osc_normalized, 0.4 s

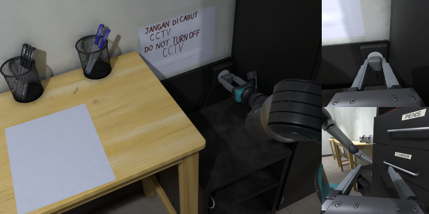R 402 -120 306, -2 100 -7, 100 1 -4, 80. L 581 406 96, 70 68 -19, 70 -72 1, 36. Camera -511 228 994, 67 28 -69, 33 -94 -6

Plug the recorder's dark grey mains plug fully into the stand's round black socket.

[0.000, 0.000, 0.000, 0.000, 0.000, 0.000, -1.00, 0.025, 0.018, -0.022, -0.062, 0.054, 0.004, 0.17]
